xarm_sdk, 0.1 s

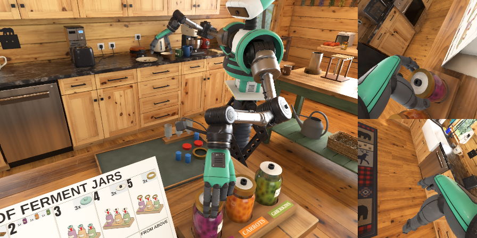R 434 -215 1272, -1 0 -100, 100 -7 -1, 96, tips 15 -12 123, 21 106 124, 4 106 125, -13 107 122, -28 104 102. L 275 770 1082, 1 0 -100, -11 -99 0, 77, tips 15 -1 124, 23 -93 125, 7 -92 125, -10 -41 65, -22 -40 58. Base. Camera 372 1212 1547, -3 -89 -46, -100 3 1
right.set_servo_cartesian([433.7, -215.0, 1272.2, -179.7, 0.3, 85.8])
right.set_gripper_position(850)
right.move_thumb(15.0, -12.1, 123.1)
right.move_index(21.1, 105.7, 124.2)
right.move_middle(4.0, 106.3, 125.3)
right.move_ring(-12.5, 106.7, 121.6)
right.move_little(-28.1, 104.4, 102.2)
left.set_servo_cartesian([274.8, 770.1, 1081.9, -179.9, -0.6, -6.5])
left.set_gripper_position(682)
left.move_thumb(15.2, -0.7, 124.0)
left.move_index(23.5, -93.0, 125.5)
left.move_middle(6.6, -92.5, 125.5)
left.move_ring(-9.8, -40.7, 64.9)
left.move_little(-21.9, -40.0, 57.7)
base.move(0.0, 0.0, 0.0)

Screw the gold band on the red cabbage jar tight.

right.set_servo_cartesian([432.7, -214.9, 1272.6, -179.7, 0.2, 85.8])
right.move_thumb(14.9, -12.0, 123.1)
left.set_servo_cartesian([273.9, 769.5, 1081.4, -179.9, 0.1, -6.5])
left.move_thumb(15.0, -1.2, 124.1)
left.move_index(23.4, -92.8, 125.5)
left.move_ring(-9.8, -40.8, 65.0)
left.move_little(-21.8, -39.8, 58.7)
base.move(0.2, 0.1, 0.0)
